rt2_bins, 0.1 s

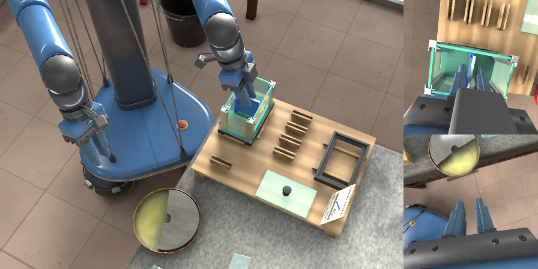R 517 -140 180, 37 6 -93, 60 -77 19, 22. L 450 254 140, 24 24 -94, 69 -72 -1, 20. Base. Camera 1075 -43 1091, -50 14 -85, 31 95 -3

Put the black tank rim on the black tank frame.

0 128 128 128 128 128 128 195 127 127 133 128 128 128 202 128 128 128
